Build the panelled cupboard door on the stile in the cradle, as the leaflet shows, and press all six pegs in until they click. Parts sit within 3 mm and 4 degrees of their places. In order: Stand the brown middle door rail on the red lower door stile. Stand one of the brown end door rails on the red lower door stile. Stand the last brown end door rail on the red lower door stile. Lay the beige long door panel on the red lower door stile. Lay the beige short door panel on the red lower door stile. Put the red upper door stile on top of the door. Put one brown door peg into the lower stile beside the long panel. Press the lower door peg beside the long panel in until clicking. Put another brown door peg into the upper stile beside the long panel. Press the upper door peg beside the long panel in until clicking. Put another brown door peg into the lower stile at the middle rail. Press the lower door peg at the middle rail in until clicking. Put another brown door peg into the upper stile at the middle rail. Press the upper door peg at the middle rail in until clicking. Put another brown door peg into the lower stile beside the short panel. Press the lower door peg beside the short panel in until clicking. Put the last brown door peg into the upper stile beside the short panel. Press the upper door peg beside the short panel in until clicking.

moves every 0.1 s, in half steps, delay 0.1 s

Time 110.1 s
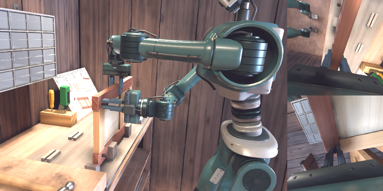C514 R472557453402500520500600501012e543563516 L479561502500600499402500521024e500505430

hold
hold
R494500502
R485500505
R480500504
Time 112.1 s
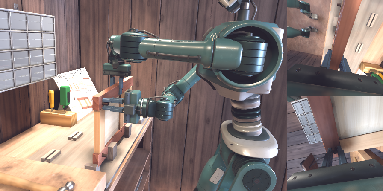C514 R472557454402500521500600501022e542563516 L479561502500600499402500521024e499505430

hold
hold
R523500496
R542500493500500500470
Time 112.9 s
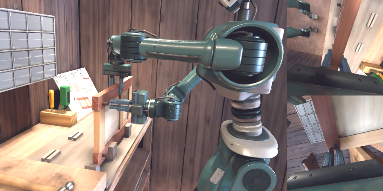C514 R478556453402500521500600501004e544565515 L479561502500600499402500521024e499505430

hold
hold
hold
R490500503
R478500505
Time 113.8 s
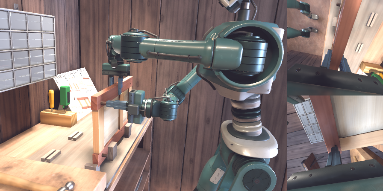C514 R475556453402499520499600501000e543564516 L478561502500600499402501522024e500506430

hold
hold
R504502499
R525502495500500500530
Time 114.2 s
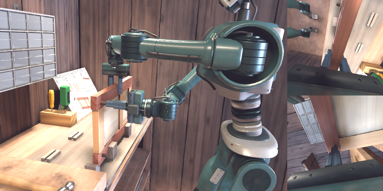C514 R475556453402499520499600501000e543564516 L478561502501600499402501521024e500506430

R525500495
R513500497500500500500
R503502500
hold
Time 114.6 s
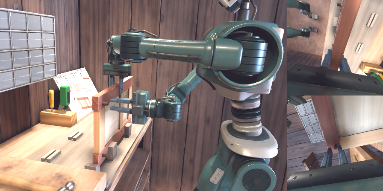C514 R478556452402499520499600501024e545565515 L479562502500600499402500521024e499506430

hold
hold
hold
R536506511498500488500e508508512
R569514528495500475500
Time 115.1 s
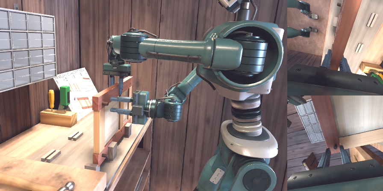C514 R479557453402500520500600501030e545565515 L479562502500600499402500521024e499505430

R566520556493500470500e543532545
R543522581494500468500e555536561
R528524597495502470500e549524576
R519524602495502473500e539510585
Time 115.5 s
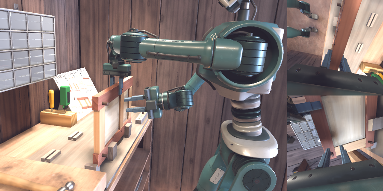C514 R491561466404523519522597496030e553571525 L479562502500600499402500521024e499506430

R512524603494502474500e534498589
R509524603495500475500
R509522603495500475500
R510522602495502475500
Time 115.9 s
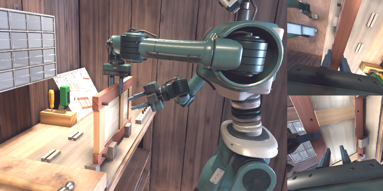C514 R494566488411541518541591493030e561571544 L479562502500600499402500521024e499505430

R510522602495502475500
R509522600495500475500
R510522602494500474500
R510522602495502473500
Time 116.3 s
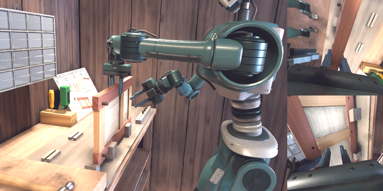C514 R496571510420558516557582489030e571566563 L479562502500600499402500521024e499506430

R510522602496502474500
R512522600495500475500
R513522602495500475500
R513520602494500474500
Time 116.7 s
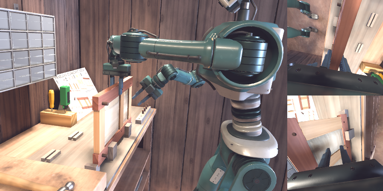C514 R498575532432572514571569486030e582553580 L479562502500600499402500521024e499506430

R512520600494502474500
R512520600495502475500
R515522600495500475500
R515520600494500474500
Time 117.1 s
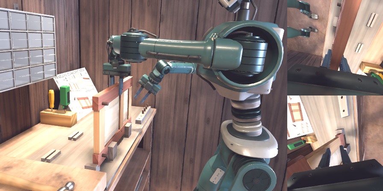C514 R501580554447584511582554482030e591537590 L479562502500600499402500521024e499506430

R513520602494500474500
R512520600495500475500
R513518599496500474500
R513520599495500473500
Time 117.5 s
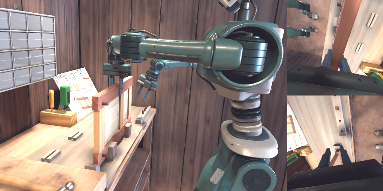C514 R504584576464593507591537480030e596527594 L479562502500600499402500521024e499506430

R513526599494500474500
R514534596495500473500
R514546588495500470500
R513558573495500470500
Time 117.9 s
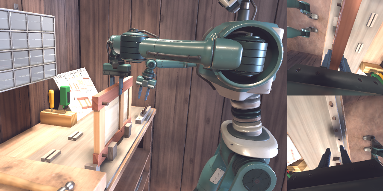C514 R506590597483599503596517479030e592529593 L479562502500600499402500521024e499506430

R509560548496500477500
R505554522498500486500
R502536506501500492500
R501516502
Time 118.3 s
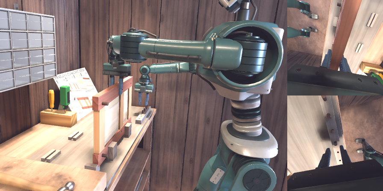C514 R508602606498600499598502479030e582536590 L479562502500600499402500521024e499505430

R500504500
hold
hold
R500528500
R502552499
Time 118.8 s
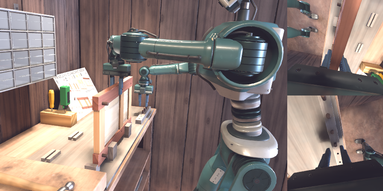C514 R508603606499600500598501479030e581537589 L479562502500600499402500521024e499506430

R502548499
R500530500
R500514500
R500508500
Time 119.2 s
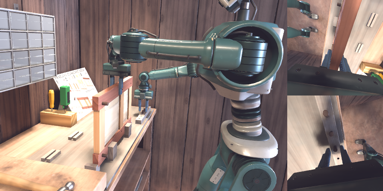C514 R508612606499600500598501479030e580540587 L479562502500600499402500521024e499506430

hold
hold
R500500500502500499470
hold
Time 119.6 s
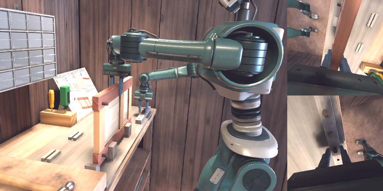C514 R508613606499600500598501479030e580541587 L479562502500600499402500521024e499506430

hold
hold
hold
hold
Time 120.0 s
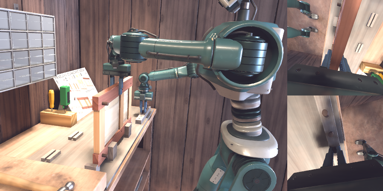C514 R508613606499600500598501479012e580541587 L479562502500600499402500521024e499506430

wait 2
R499462498500500503500
R498428494502502506500
R495434473507502515500
R492464444512500527500
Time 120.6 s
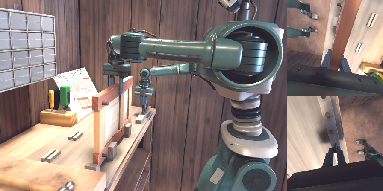C514 R508603605496600502598505478012e582538589 L479562502500600499402500521024e499506430

R491492421516500531500
R490508408516502531500
R491516400514502532500
R493516399513500534500
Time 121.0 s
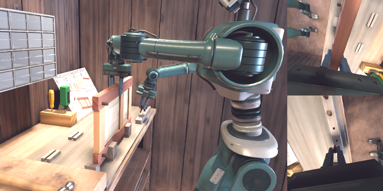C514 R506602587474595514594529479012e593534591 L479562502500600499402500521024e499506430

R491512397511500535500
R493510399510500536500
R495506399507498536500e510544478
R497502400506498537500e511550472
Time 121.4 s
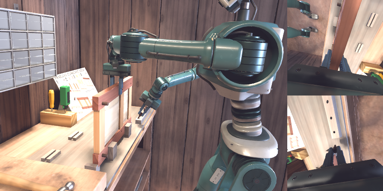C514 R505605565450584522583553483012e597540589 L479562502500600499402500521024e499506430

R496502406506498537500
R496504412506498537500
R495504417506496537500
R496506422506496537500
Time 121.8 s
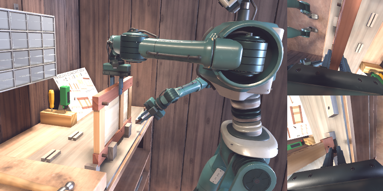C514 R504605545429567524565574487012e600552581 L479562502500600499402500521024e499506430

R495508426506496537500
R496508427506496537500
R494508431507496536500
R494508434508496538500
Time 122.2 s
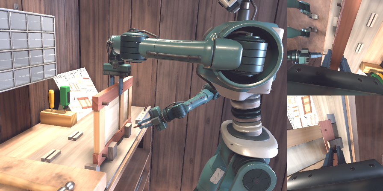C514 R504607529413544524543590491012e604565569 L479562502500600499402500521024e499506430

R491508437508496538500e499538443
R488506442507496536500
R480504452507496536500
R472502461507496536500
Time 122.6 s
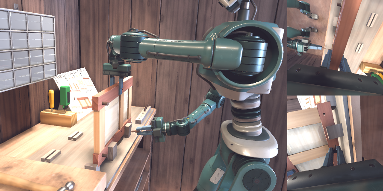C514 R501609516404518523518598497012e605574556 L479562502500600499402500521024e499505430

R465500477505496527500
R462498493503498519500
R474498501
R488500502
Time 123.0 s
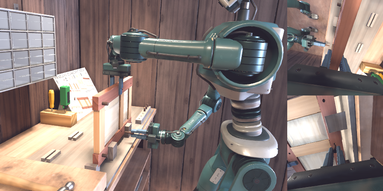C514 R494609512402499522499600501012e598578549 L479562502500600499402500521024e499505430

R496500501
hold
hold
hold
R494498502
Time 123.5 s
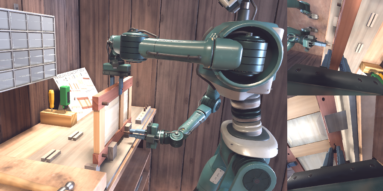C514 R493609512402499522499600501012e597578548 L479562502500600499402500521024e499505430

R487496503
R480496504
R475500505
R483500504
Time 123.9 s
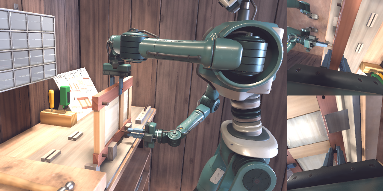C514 R490608513402499522499600500012e595578548 L479562502500600499402500521024e499505430

hold
hold
R490500503
R483500504
R478500505
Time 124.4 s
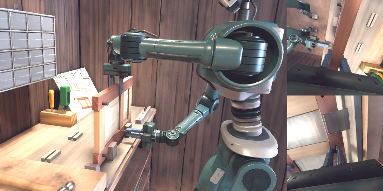C514 R488608513402500522500600500012e594579548 L479562502500600499402500521024e499505430

R481500506500500500512
R484500506
R491500502
hold
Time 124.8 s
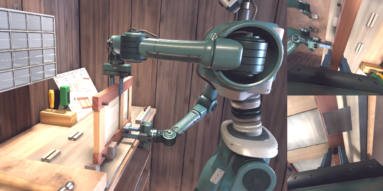C514 R485608514402499522499600501024e591579547 L479562502500600499402500521024e499505430

hold
hold
R525500495
R545500491500500500476
R535500491
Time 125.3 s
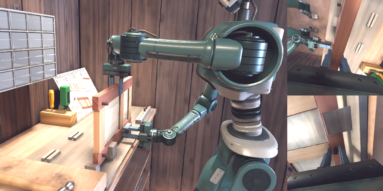C514 R486608514402499522499600500024e593579548 L479562502500600499402500521024e499505430

hold
hold
R500502500
hold
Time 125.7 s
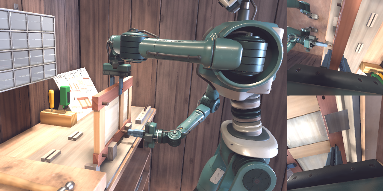C514 R491608513402499522500600501000e596578548 L479562502500600499402500521024e499505430

hold
hold
R488500502
R479500503
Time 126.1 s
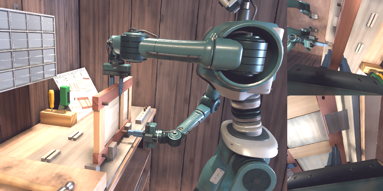C514 R491609513402499522500600501000e596578548 L479562502500600499402500521024e499505430

R474500504
R470498507
R470498507499500498500
R478500505
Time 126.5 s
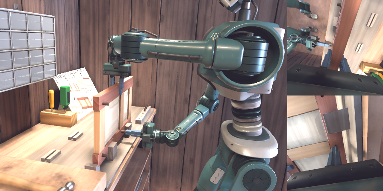C514 R488609513402499522500600501000e594579547 L479562502499600500402499521024e500506430

hold
hold
R498498501 L497502500
R513498497500500500530
R517500496
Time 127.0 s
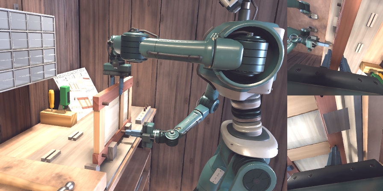C514 R488609513403500522500600500000e594579547 L479562502500600500402500521024e499506430

hold
hold
hold
hold
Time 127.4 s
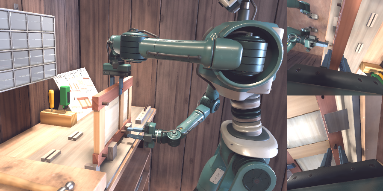C514 R490608513402500522500600500026e595579547 L479562502500600499402500521024e499505430

hold
hold
hold
R528500505500500487500
R551502514496500474500
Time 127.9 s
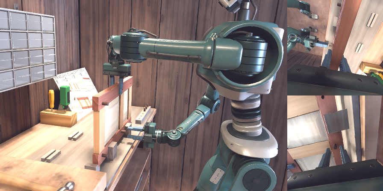C514 R491609513403501522501600500030e596579547 L479562502500600499402500521024e499505430

R548500535494502468500e544474549
R528496558496502467500
R512492576497502466500
R504492588496502464500
